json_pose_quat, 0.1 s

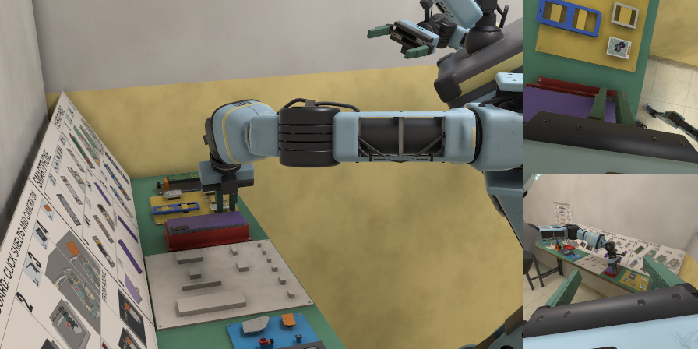R 322 -291 361, 54 84 -7, 79 -48 37, 110. L 645 51 41, 18 -36 -92, -87 -49 1, 17. Base. Camera 195 1258 501, 28 -92 -29, -96 -28 -4
{"right": {"position": [0.322, -0.291, 0.361], "rotation": [0.207, -0.565, -0.464, -0.650], "gripper": 0.110}, "left": {"position": [0.645, 0.051, 0.041], "rotation": [0.110, 0.846, -0.493, 0.173], "gripper": 0.017}, "base": [0.000, 0.000, 0.000]}

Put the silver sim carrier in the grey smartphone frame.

{"left": {"position": [0.645, 0.053, 0.041], "rotation": [0.110, 0.846, -0.493, 0.172], "gripper": 0.014}}
